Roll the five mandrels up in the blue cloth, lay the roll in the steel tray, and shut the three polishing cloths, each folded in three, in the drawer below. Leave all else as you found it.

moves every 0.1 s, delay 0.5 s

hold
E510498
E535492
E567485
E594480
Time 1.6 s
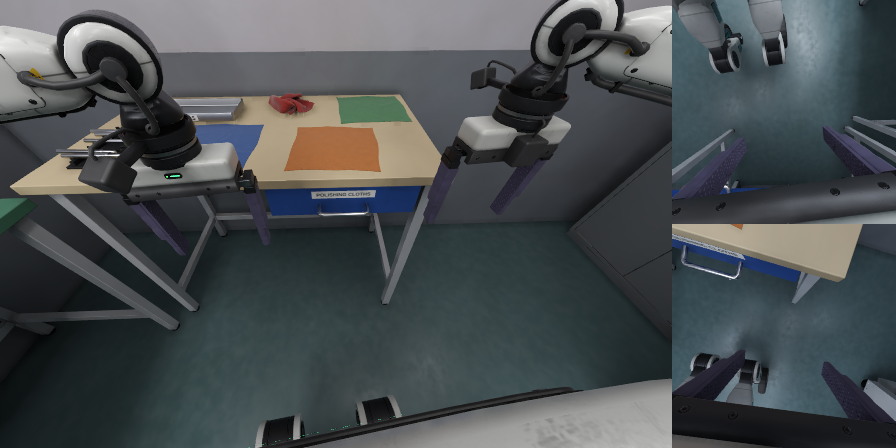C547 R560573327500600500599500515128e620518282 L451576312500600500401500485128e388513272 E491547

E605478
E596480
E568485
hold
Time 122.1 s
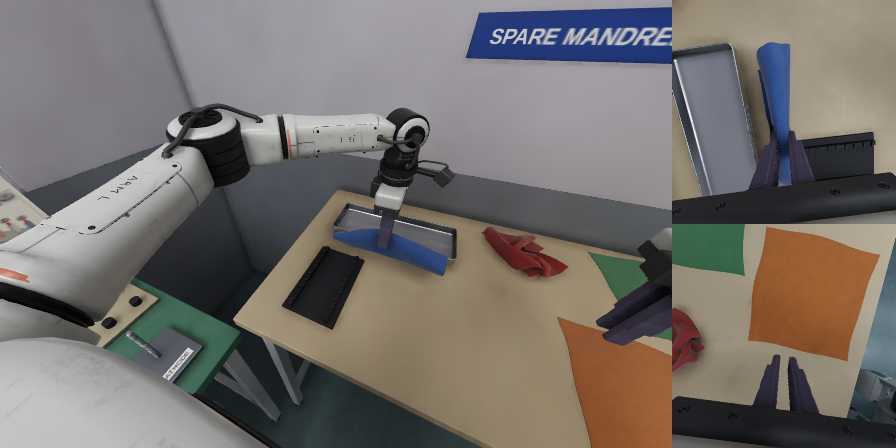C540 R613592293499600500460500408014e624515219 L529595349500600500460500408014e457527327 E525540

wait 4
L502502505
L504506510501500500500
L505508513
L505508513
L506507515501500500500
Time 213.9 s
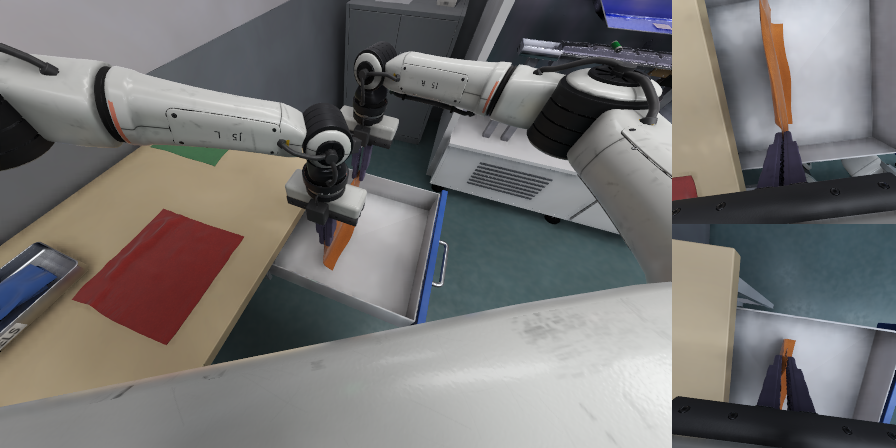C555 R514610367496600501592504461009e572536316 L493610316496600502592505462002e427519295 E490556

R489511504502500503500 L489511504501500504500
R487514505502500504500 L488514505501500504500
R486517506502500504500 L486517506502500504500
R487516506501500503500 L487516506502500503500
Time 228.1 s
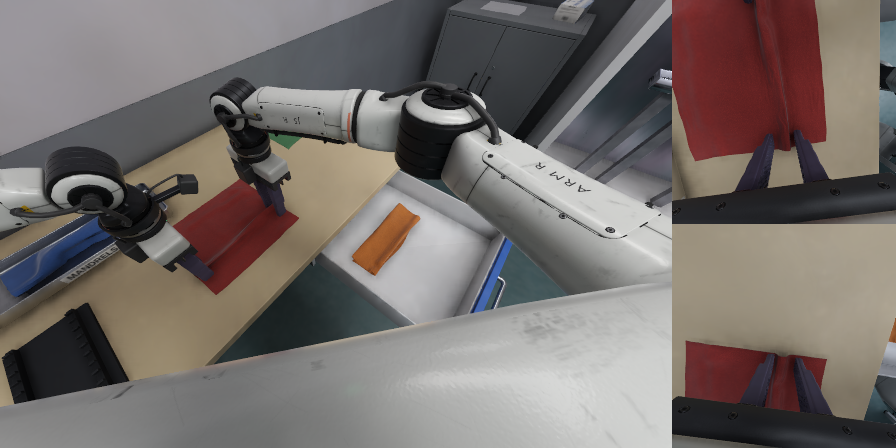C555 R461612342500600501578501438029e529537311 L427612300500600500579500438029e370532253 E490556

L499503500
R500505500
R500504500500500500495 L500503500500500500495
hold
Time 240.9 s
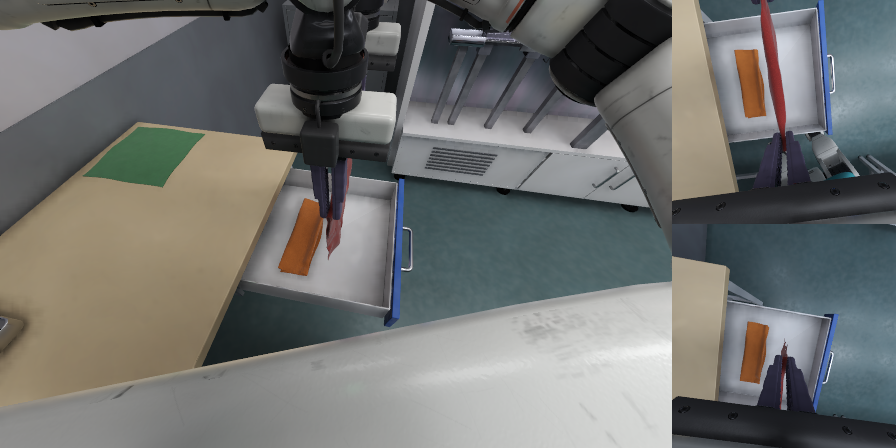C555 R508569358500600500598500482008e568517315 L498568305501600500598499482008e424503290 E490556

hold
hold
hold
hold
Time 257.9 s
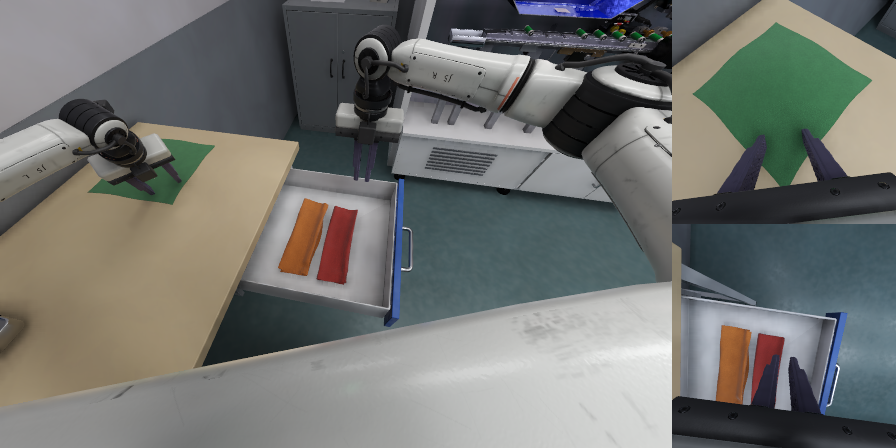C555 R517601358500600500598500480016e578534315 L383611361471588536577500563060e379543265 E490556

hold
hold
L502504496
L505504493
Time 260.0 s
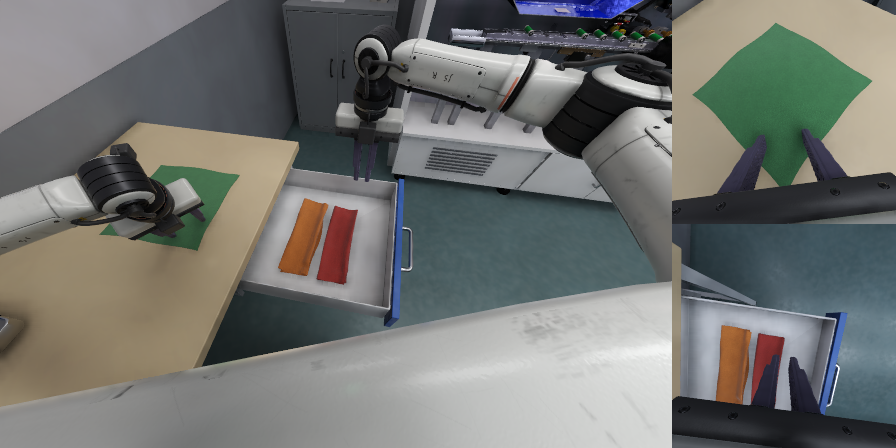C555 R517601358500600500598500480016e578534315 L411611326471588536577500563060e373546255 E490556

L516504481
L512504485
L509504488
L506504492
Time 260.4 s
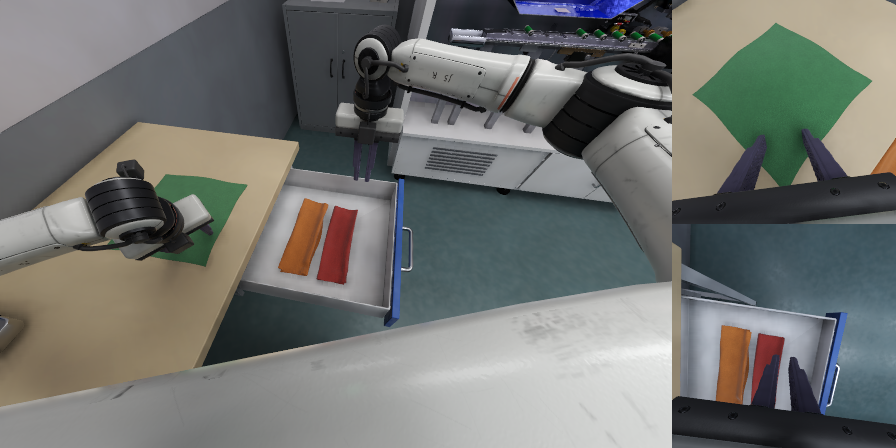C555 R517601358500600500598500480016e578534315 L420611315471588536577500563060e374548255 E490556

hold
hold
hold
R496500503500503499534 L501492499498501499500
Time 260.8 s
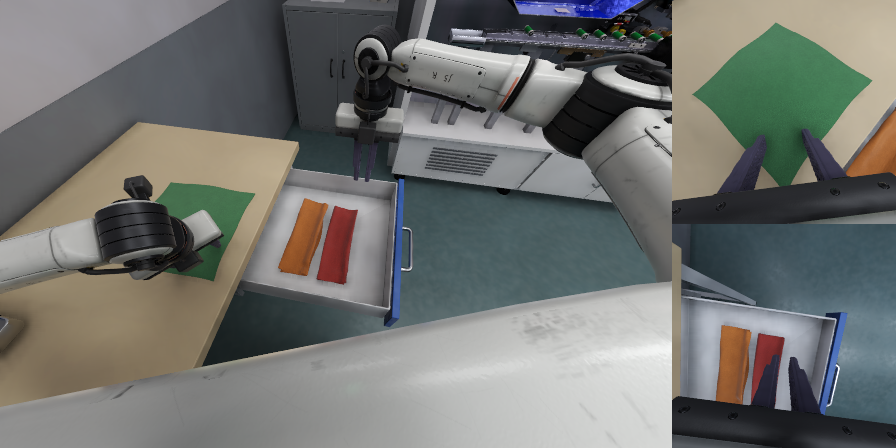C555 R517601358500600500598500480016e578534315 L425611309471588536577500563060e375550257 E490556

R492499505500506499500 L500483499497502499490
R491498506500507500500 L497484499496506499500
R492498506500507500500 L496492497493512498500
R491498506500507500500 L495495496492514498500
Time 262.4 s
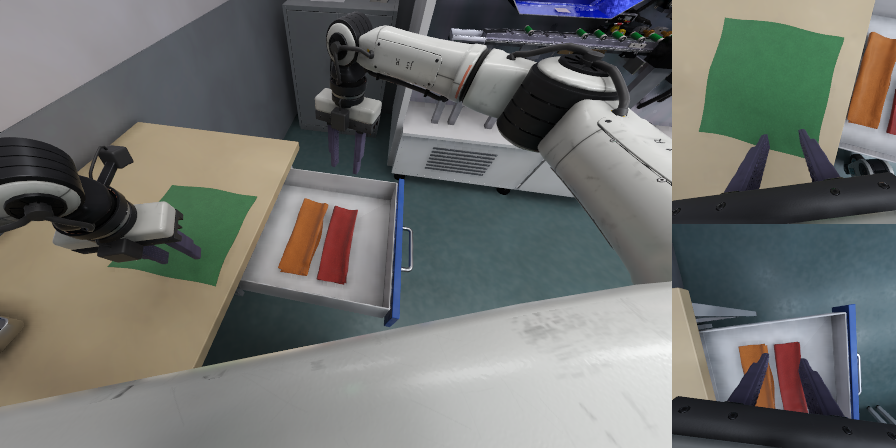C555 R505599366501600499587499452050e562532317 L420601303492598517599505514050e367539244 E490556

R491499506500506500500 L494496495493513498500
R495499503 L496497497496508499500
hold
hold
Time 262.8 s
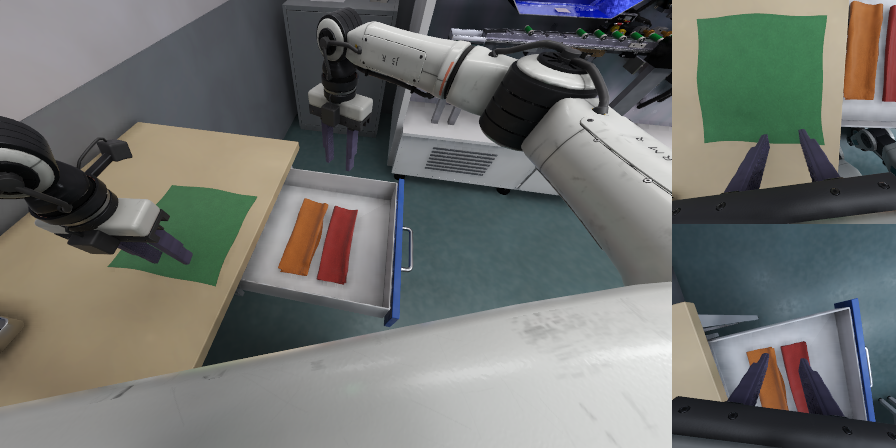C555 R502598369501600499582499442050e555532317 L417599301498600506600502491050e367538243 E490556

R500500501
hold
hold
hold
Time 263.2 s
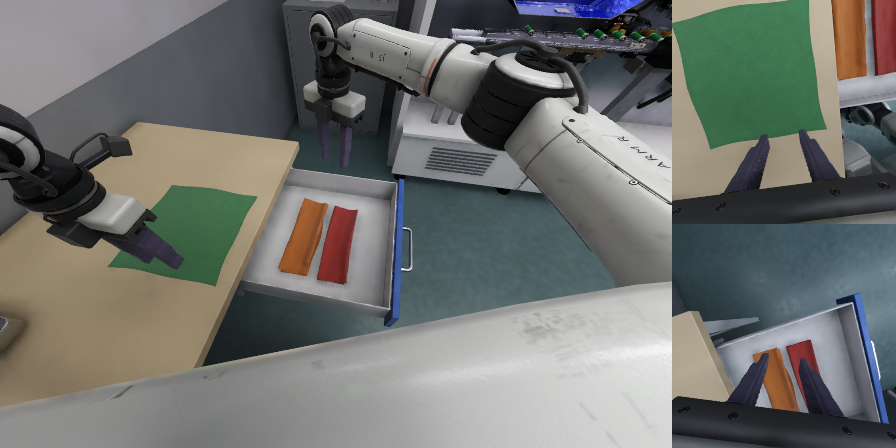C555 R499598370501600499578499438050e551532316 L416598299500600499598500479050e367538243 E490556

B500500501
R498500500 L501500501 B500500503
R497500500 L502500502 B500500505
R496500500 L502500502 B500500507
R496500500500499500500 L502500503500501500500 B500500508
R496500499 L503500504500502500500 B500500510
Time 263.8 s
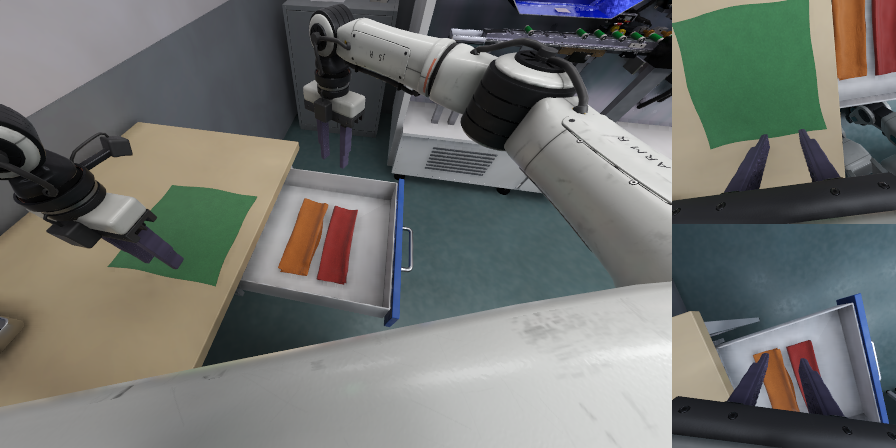C555 R499598370501600499578499438050e551532316 L416598299500600499598500479050e367538243 E490556

R496500500 L505500505500502500500 B500500512
R496500500501499500500 L506500506500502500500e503496509 B500500514
R496500500 L507501507500502500500e503498509 B500500515
R497500500500499500500 L508500507500502500500 B500500516
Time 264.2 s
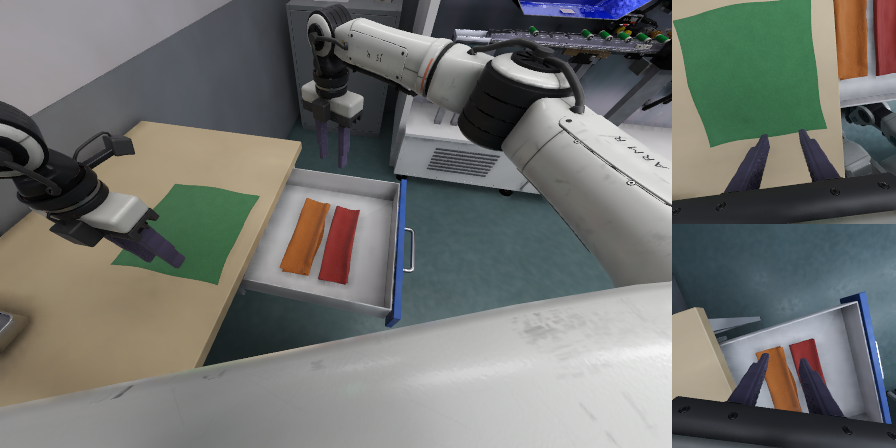C555 R498598370501600499579499438050e548532316 L417598300500600499598500479050e367538244 E490556

R496500500 L509500508500503500500 B500500518
R496500499 L509500509500504500500 B500500519
R496500499 L510500510500504500500 B500500520
R497500500500499500500 L512500510500503500500 B500500521
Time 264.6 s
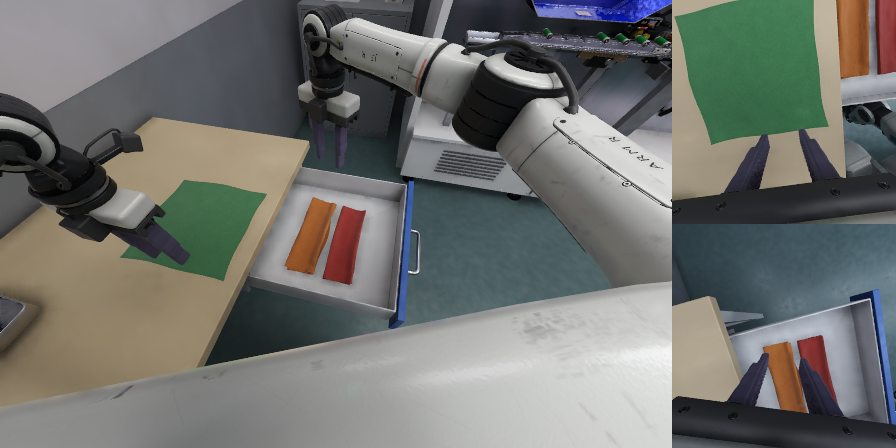C555 R496598370501600500579499439050e548531316 L419598303500600499597500475050e369537248 E490556

R498500500 L513500510500504500500 B500500522
R498500500 L513500511500504500500 B500500523
L513500511500504500500 B500500523
R499500500 L514500511500504500500 B500500523
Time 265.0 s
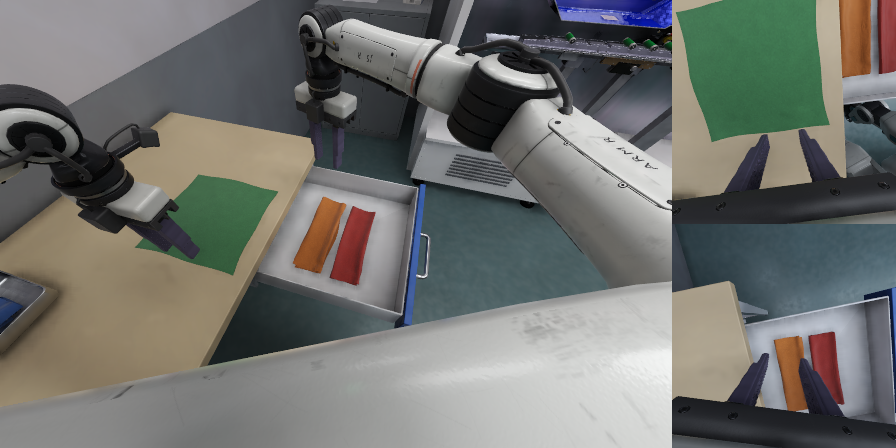C555 R494598370501600500580499440050e545531316 L423599306500600499596500471050e371538253 E490556

R499500500 L515500511500505500500 B500500523
L515500511501505500500 B500500524
R499500500 L516500511501504500500 B500500524
L516500511500504500500 B500500523
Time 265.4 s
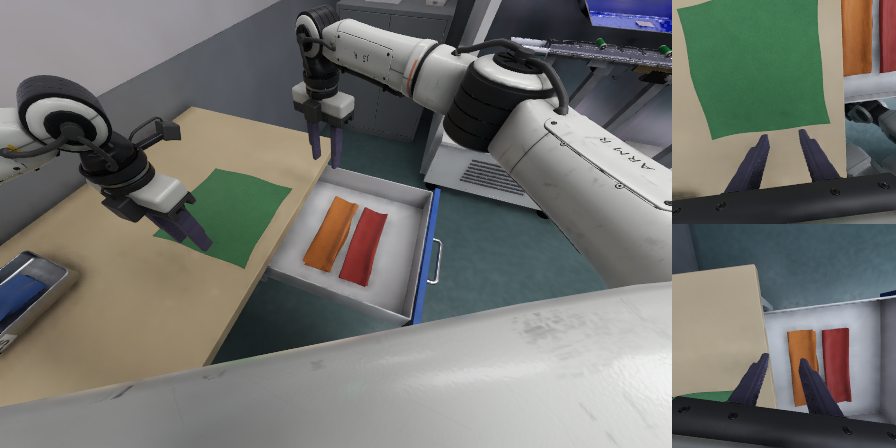C555 R493598370501600500580499441050e544531315 L429598311499600498594500465050e375539261 E490556

L516500511500505500500 B500500523
R501500500 L517500510500505499500 B500500522
R501500500 L516500510500504499500 B500500521
R502500501 L516500509501504500500 B500500521
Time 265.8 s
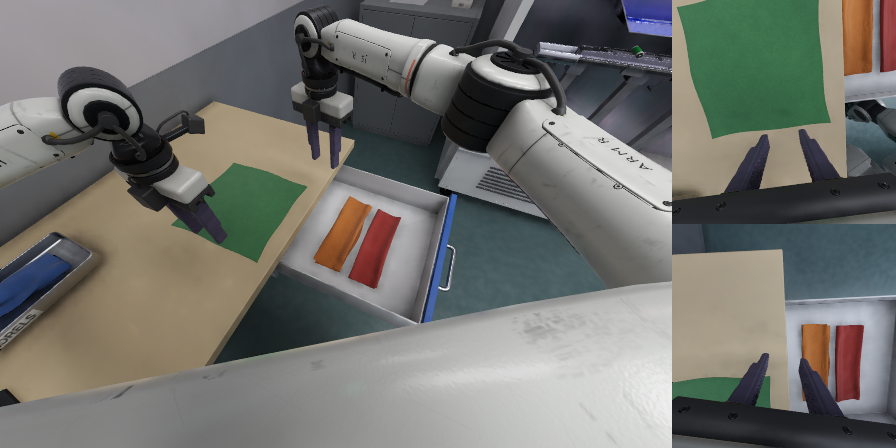C555 R493598370501600500580499441050e543531316 L435598316499600499591500459050e380540267 E490556

R502500500 L516500508501505500500 B500500520
R502500500 L515500508500504500500 B500500518
R503500500 L514500508500504500500 B500500517
R504500501500501500500 L514500507500504500500 B500500516
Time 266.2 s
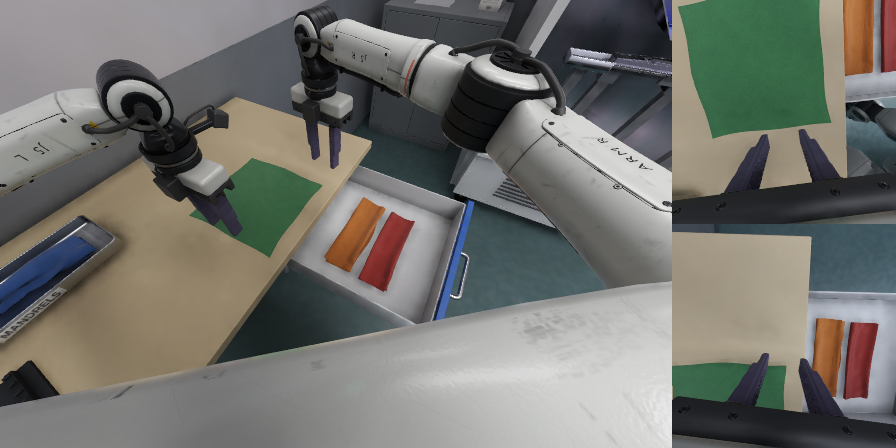C555 R493598370501600500580499441050e543531316 L443599320500600498588500453050e386540273 E490556

R503500500 L513500506500503500500 B500500514
R503500500 L511500505500503500500 B500500513
R504500500500501500500 L510500505500503500500 B500500511
R503500500 L509500504501502500500 B500500509
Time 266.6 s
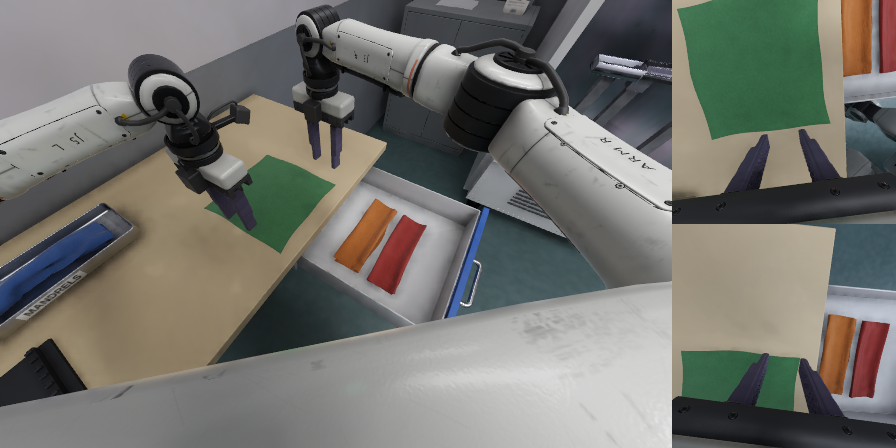C555 R494598370501600500580499441050e545531316 L450598324499600499584500446050e392540279 E490556

R504500500 L509500503501502500500 B500500508
R505500500500501500500 L508500503500502500500 B500500506
R504500500 L506500503 B500500504
R504500500 L505500502500501500500
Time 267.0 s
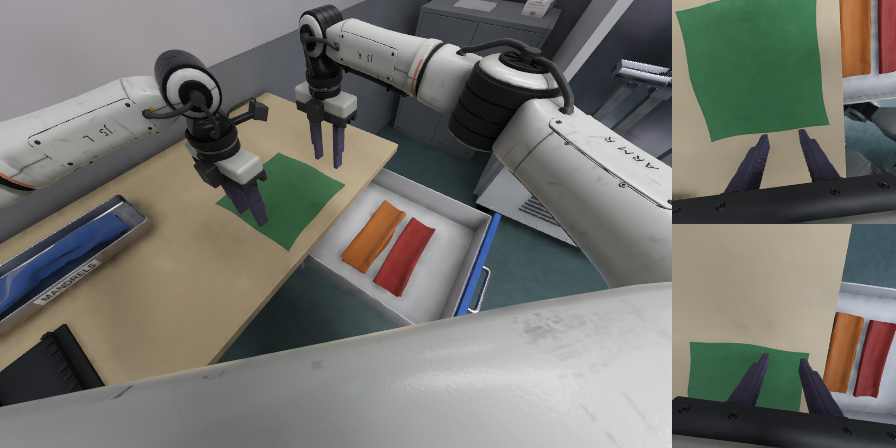C555 R496598370501600500580499439050e547531316 L455598327499600499582500442050e396540283 E490556

R505500500500501500500 L504500501
R504500501 L503500501500501500500
R503500501 L502500501
R501500500
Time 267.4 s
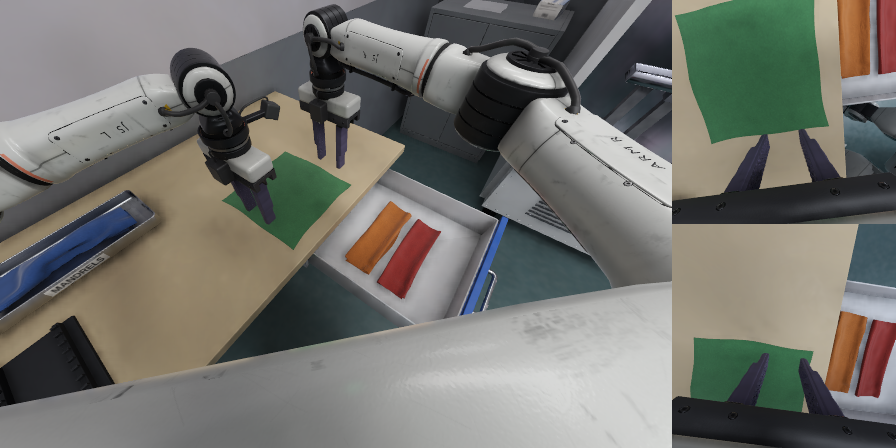C555 R497598370501600500579499439050e549532316 L459599328499600499580500440050e399540285 E490556

hold
hold
R498502501 L500502500
R488512504500498501500 L501510499501499499500
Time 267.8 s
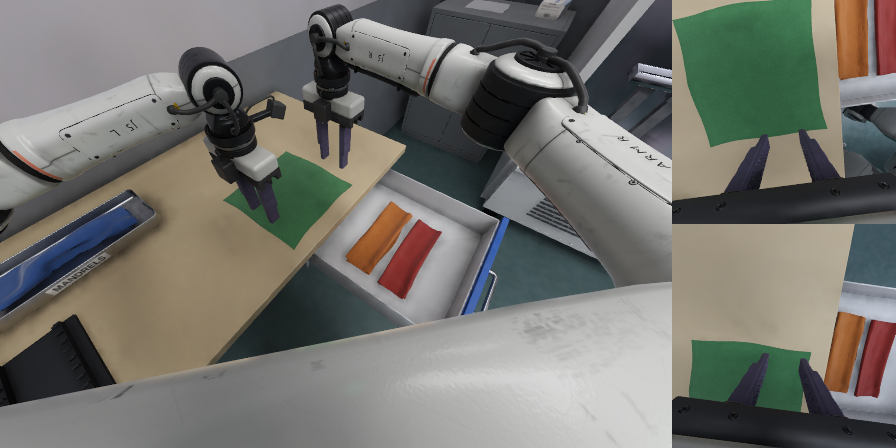C555 R499598370501600500578499438050e551532316 L460599328499600499579500439050e400540285 E490556

R479522507500496501500 L502519498501497499500
R484524505 L501522499
R494519502501499500500 L500519500
R500511501 L500511499
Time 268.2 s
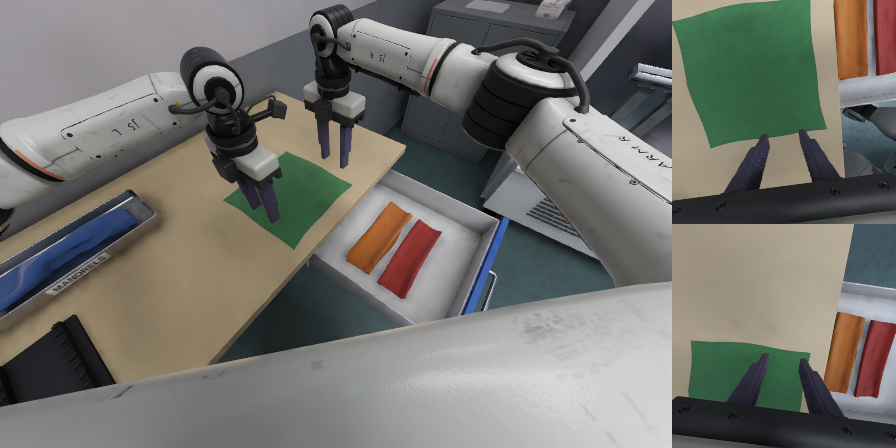C555 R499598370501600500578499438050e550532316 L460599329499600499579500439050e400540285 E490556

L500503500
R500500500
hold
R500501500 L500501500
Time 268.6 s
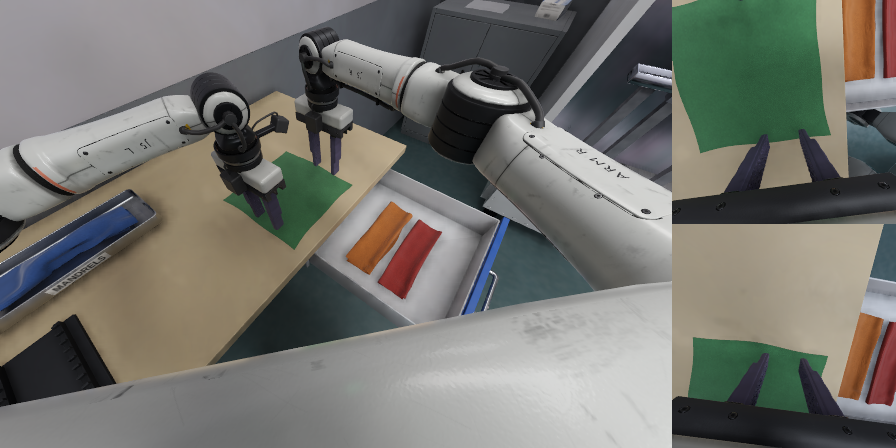C555 R493607372500600500581500441050e541536314 L461607328500600500581500441050e400544284 E490556

R500504500 L500504500
R500508500 L500508500
R500508500 L500508500
R500505500 L501506500
R500502500
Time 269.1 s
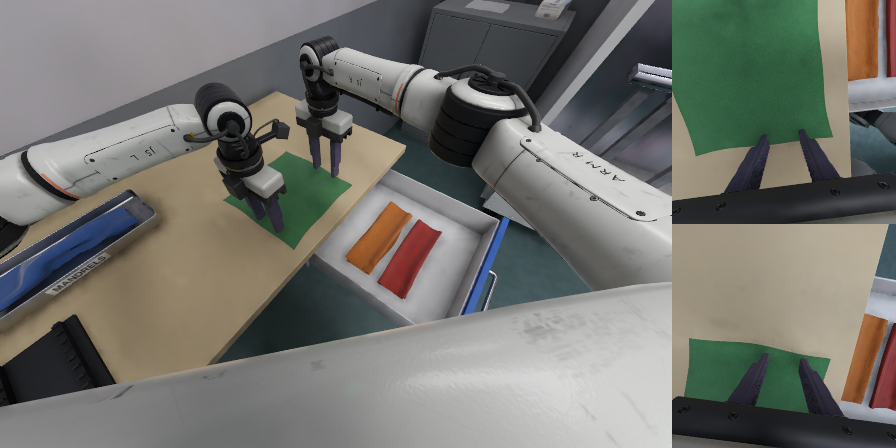C555 R493608372500600500581500441050e541537314 L461608328500600500581500441050e400545284 E490556

R500501500
hold
hold
hold
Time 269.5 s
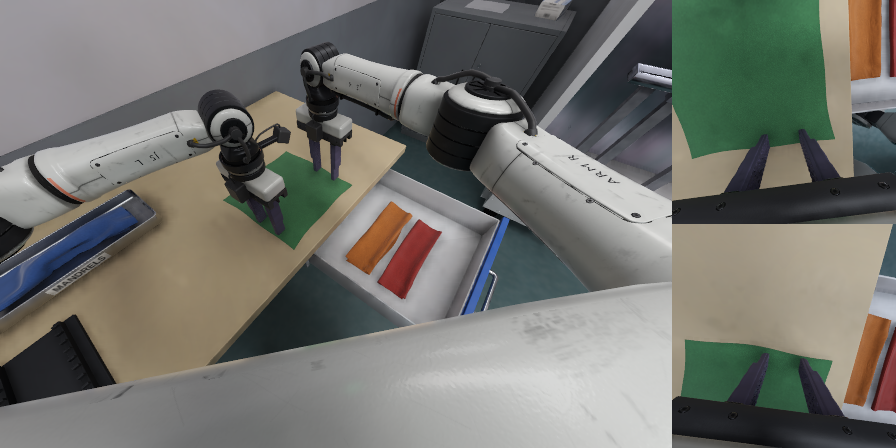C555 R493611372500600500581500441050e541538314 L461611328500600500581500441050e400546284 E490556

R500501500 L499501500
R500503500 L499503500
R500504500 L500504500
R500503500 L500503500
R500503500 L500504500
R500504500
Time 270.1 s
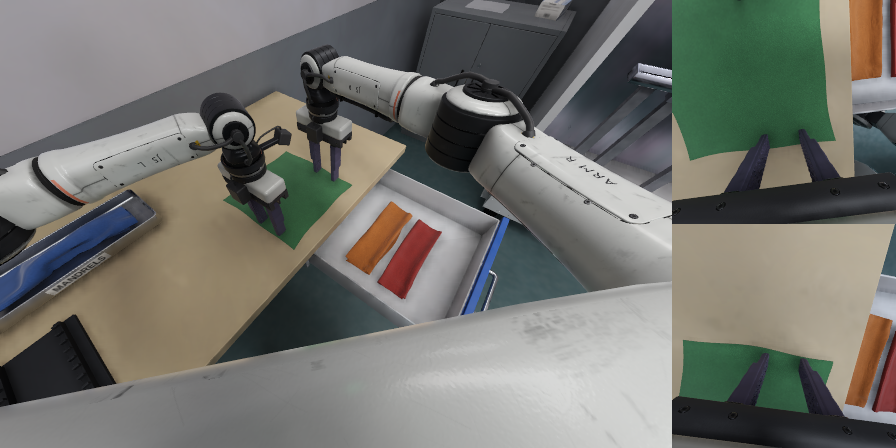C555 R493611372500600500581500441050e541538314 L461611328500600500581500441050e400546284 E490556

hold
R500504500499499500500
hold
hold
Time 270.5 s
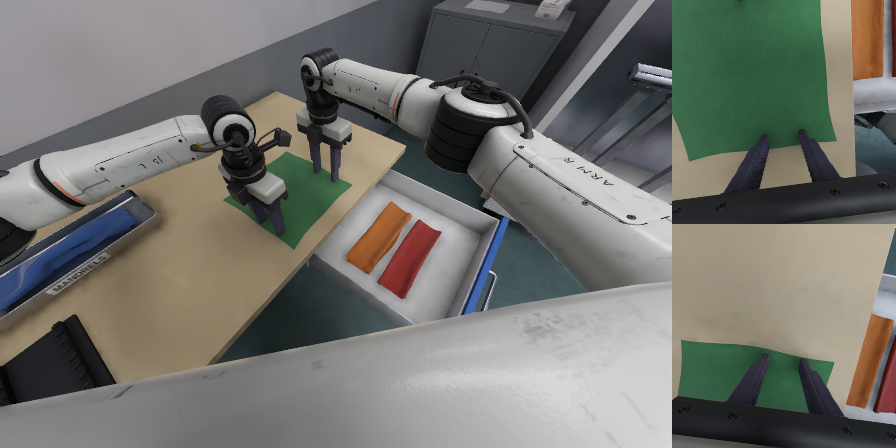C555 R493612373500600501581500441050e540539314 L461612328500600500581500441050e400547284 E490556

R500504500500500500493 L500504500500500500494
hold
R500504500499500500493 L500503500500500500494
hold
hold
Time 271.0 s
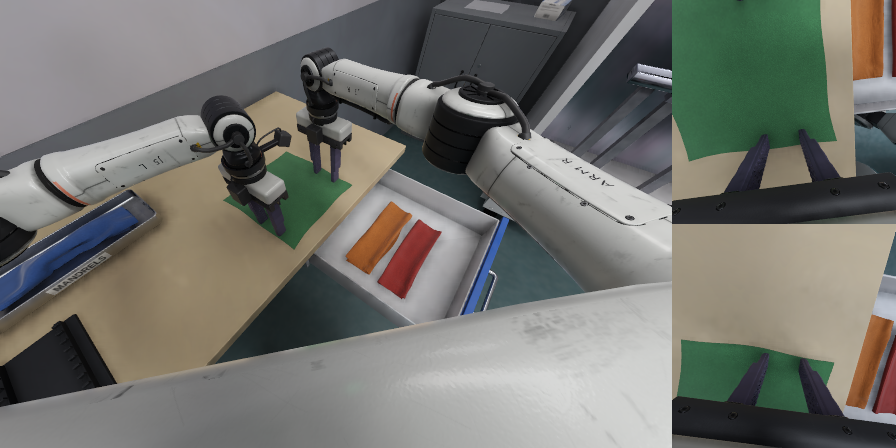C555 R493612373500600500581500442050e540539314 L461612328500600500581500441050e400547284 E490556

L500504500
R500504500500500500495 L500504500500500500495
hold
hold
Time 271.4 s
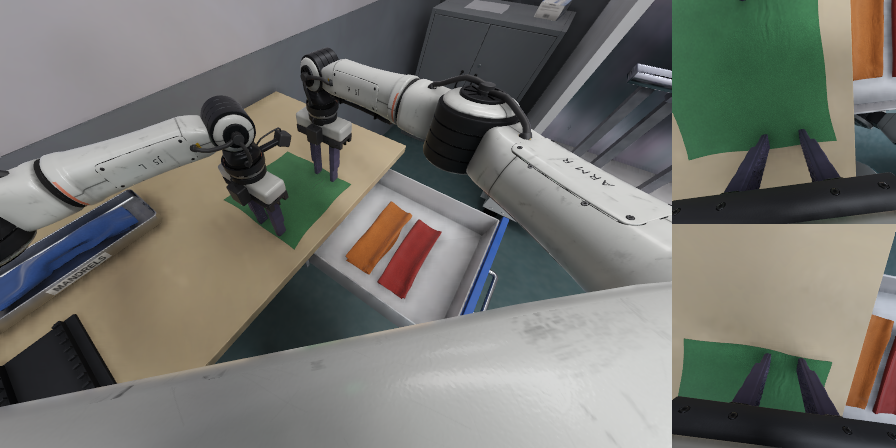C555 R493612373500600500581500442043e539539314 L461612328500600500581500441044e400547284 E490556

L499503500
hold
L499504500
R500504500499500500495 L499504500500500500494
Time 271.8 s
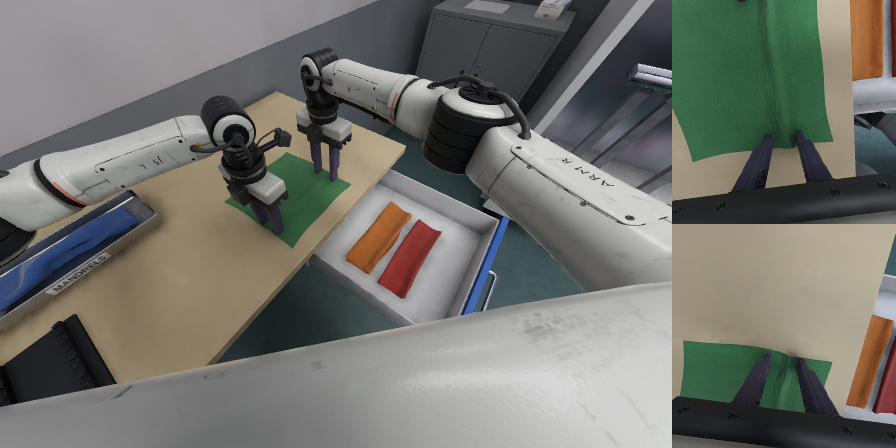C555 R493612373500600500581500442044e540539314 L461612328500600501581500441039e400547284 E490556

hold
hold
hold
hold
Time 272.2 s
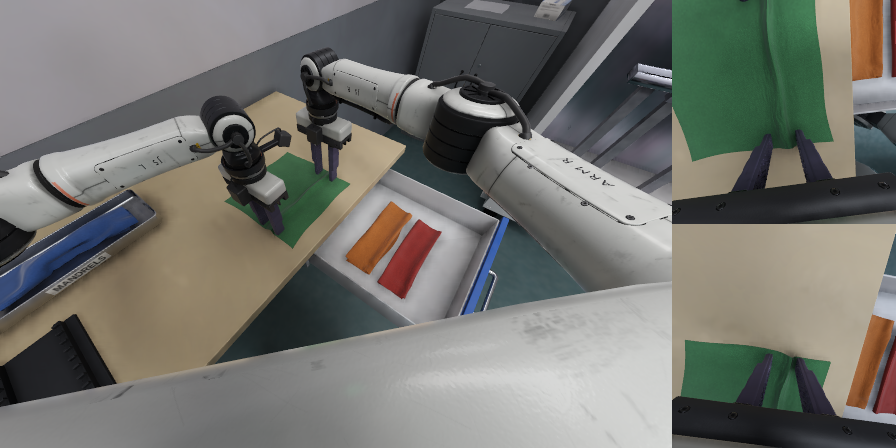C555 R493612373500600500581500442039e540539314 L461612328500600501581500441039e400547284 E490556

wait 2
R501505500 L499503500
R501505500500500500495 L499504500499500500496
hold
R500504500
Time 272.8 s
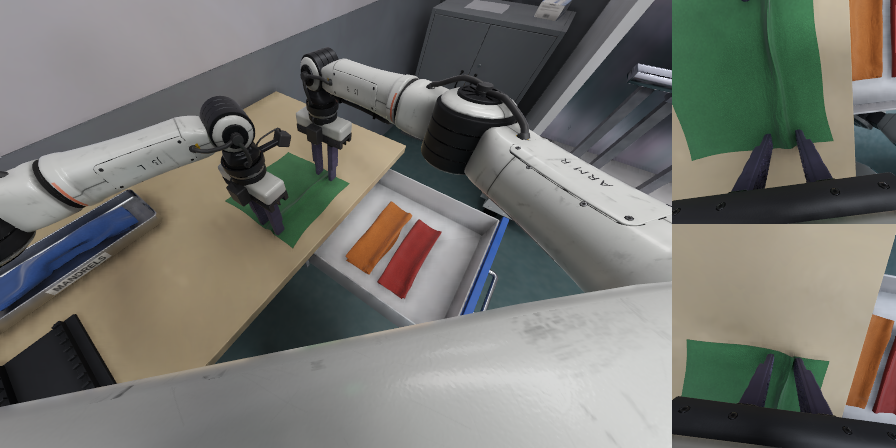C555 R493612373500600500581500442034e539539314 L461612328500600501581500441034e400547284 E490556

hold
R500505500499501500495 L500503500500500500494
hold
R500504500500500500494 L500504500500500500495
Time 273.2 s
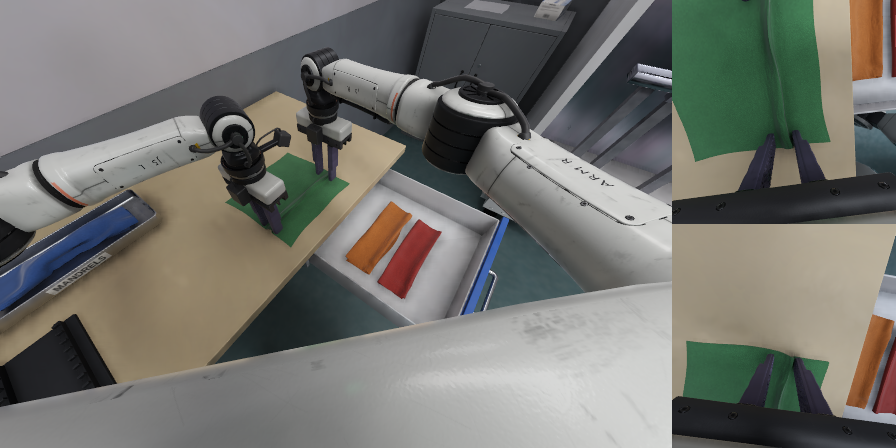C555 R493612373500600500581500442032e540539314 L461612328501600500581500441029e400547284 E490556

hold
R501504500500500500495 L499504500499500500495
hold
R501505500499500500496 L499504500500500500496
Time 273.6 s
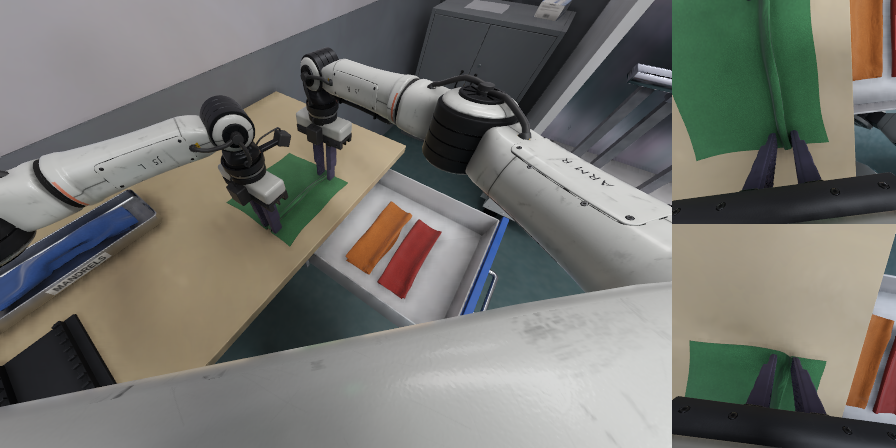C555 R493612373500600500581500441024e539539314 L461612328500600501581500441023e400547284 E490556

hold
R500504500500500499497 L500504500500499500496
hold
hold
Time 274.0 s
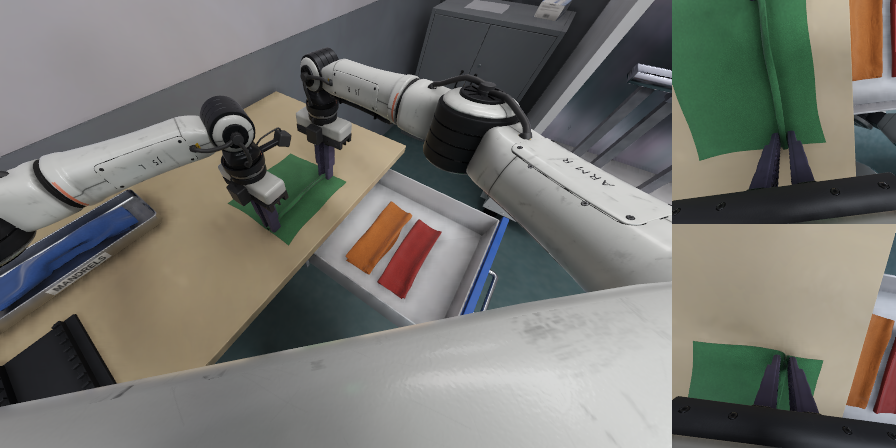C555 R493612373500600500581501441013e540539314 L461612328501600500581500441014e400547284 E490556

hold
hold
hold
R501505500
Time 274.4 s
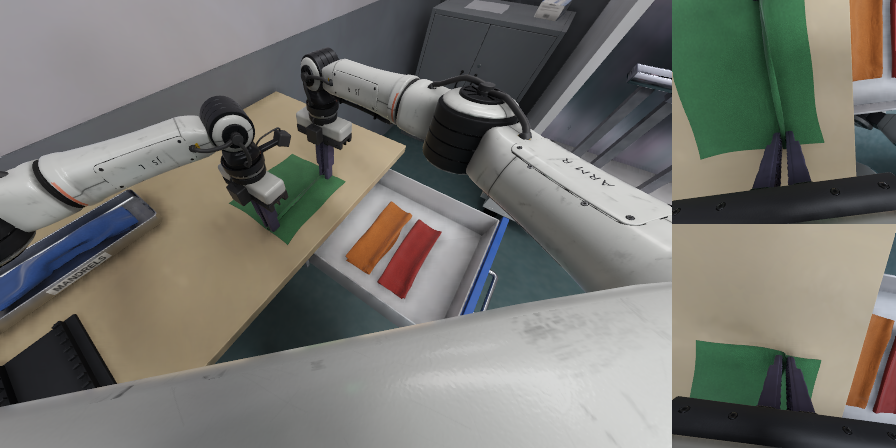C555 R493612373500600500581500442008e540539314 L461612329501600501581500441009e400547284 E490556

hold
hold
hold
hold
R501504500
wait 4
R501505500 L499503499
hold
L500504499
hold
R501504500
hold
hold
hold
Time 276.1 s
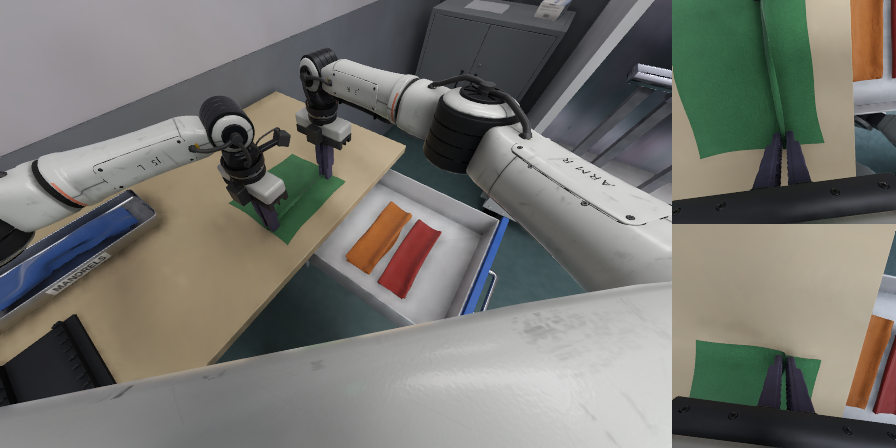C555 R493612372500600501581500442008e540539314 L461612329501600501581500441009e400547284 E490556

hold
R501505500
hold
hold
hold
R501504500
hold
hold
hold
hold
R501505500
hold
hold
hold
R501504500
hold
hold
hold
hold
R501505500
hold
hold
hold
R501504500
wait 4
R501505500
hold
hold
hold
R501504500
hold
hold
hold
R501503500499501500500 L499503499498501501500
R501501500 L499501500
R501497500 L500497500
R501492500 L500492499
R500485501 L499485500
R499481501 L498481501
R498480501 L498480501
R498479501 L499479501
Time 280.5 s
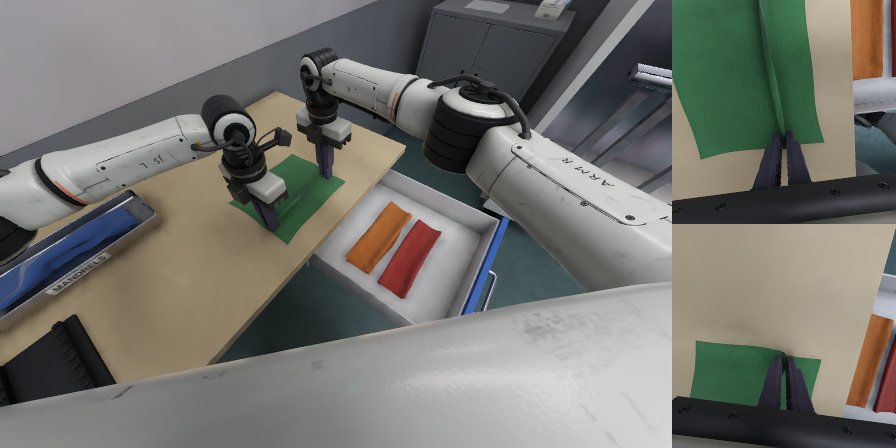C555 R493612372500600500581500441007e540538314 L461612328500600499581500441009e400546284 E490556

R499474501 L499475500
R499468501 L499469501
R499466501 L499467500
R499467500 L500467500e502477503
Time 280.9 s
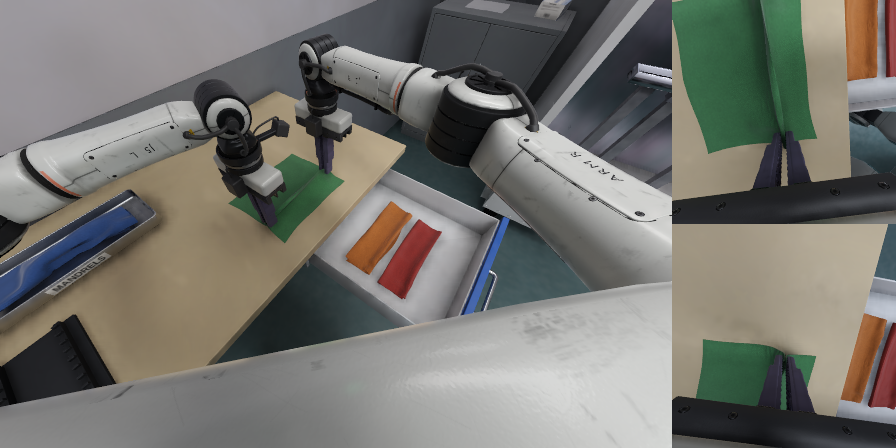C555 R493605372500600500581500441007e540534314 L460605329500600500581500441008e400542285 E490556

R502470499499499500500e497491497 L503469498e502473502
R504472498e501487499 L505471496499498500500e504472500
R504473497500498500500e505482500 L507472495e504473501
R504472497 L508473494500498500500e505478501
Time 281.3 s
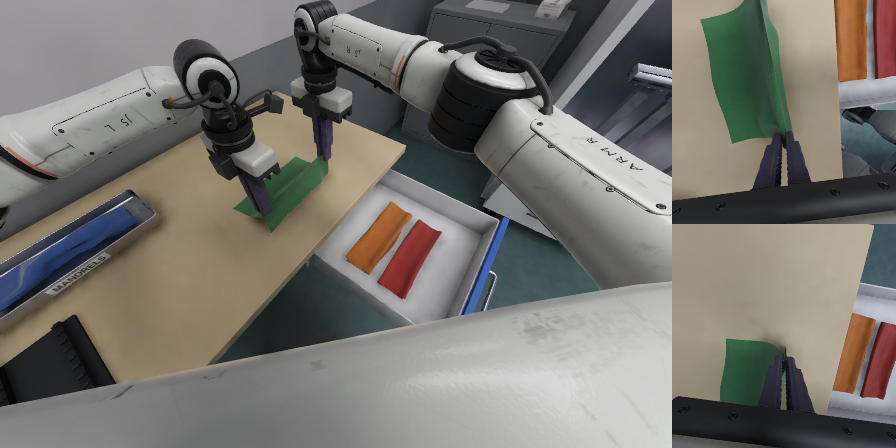C555 R492593373500600500581500441007e538528314 L460593329500600500581500441008e400536285 E490556

R508479495500496500500 L513480492500496500500e508480502
R511486495500495500500 L518486490500495500500e509481502
R513488495500495500500 L521488489500495500500e511484503
R512489493499494500500 L522489488500494500500
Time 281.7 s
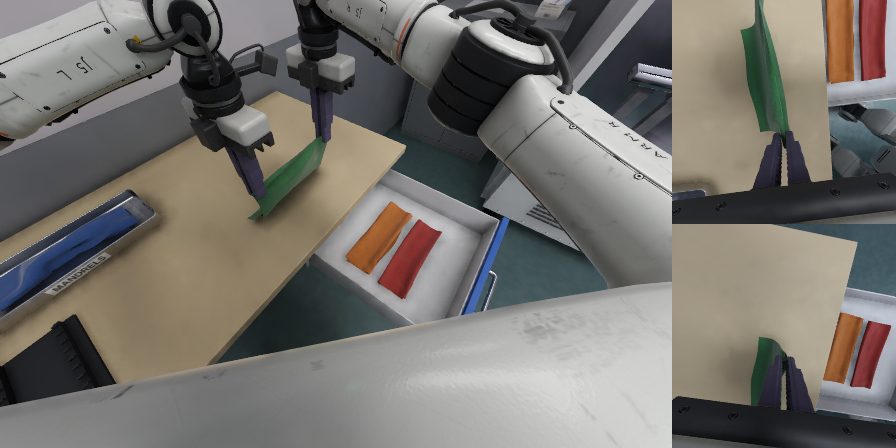C555 R493578372500600499582500443007e538521313 L462578327500600499582499442008e401524286 E490556

R514493492499493500500 L526493487500493500500
R516498492500492500500 L529497487500493500500
R518501491500492500500 L532500486499492500500
R517501491499492500500 L532500486499492500500
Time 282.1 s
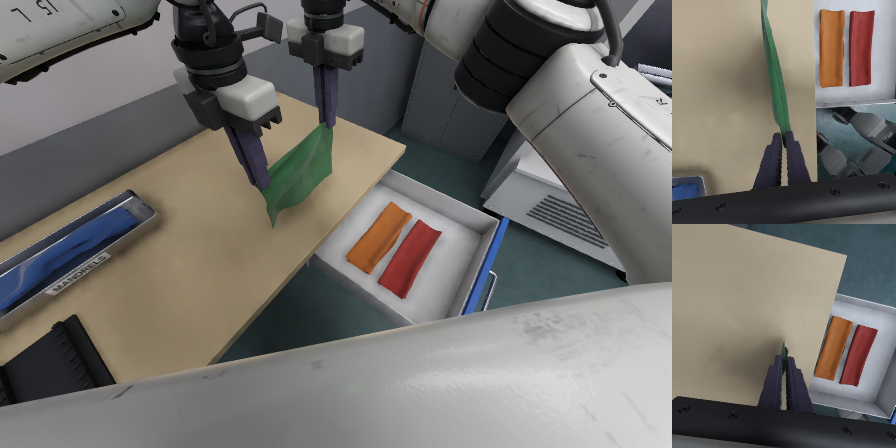C555 R497571370500600500585500447007e546517314 L468571324500600499585500447008e405516287 E490556

R516500491499492500500 L531500487500492500500
R516500491500492500500 L531500487500492499500
R517500490500492500500 L531501486500492499500
R517500491499492500500 L531500486500492500500
